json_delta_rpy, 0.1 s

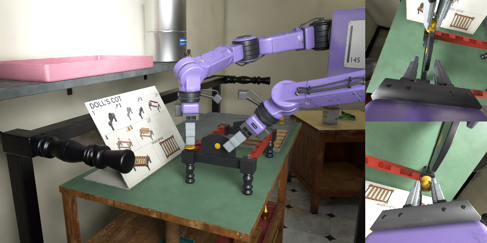R 637 -238 906, 0 0 -100, 41 91 -1, 26. L 556 -127 910, 42 -57 -71, -80 -60 1, 40. Base. Camera 1086 597 1204, -44 -86 -25, -89 46 -1

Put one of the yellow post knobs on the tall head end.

{"right": {"position": {"x": 0.2, "y": -0.2, "z": -1.6}, "grip": 0.00}, "left": {"position": {"x": 1.6, "y": -2.3, "z": -2.6}}}
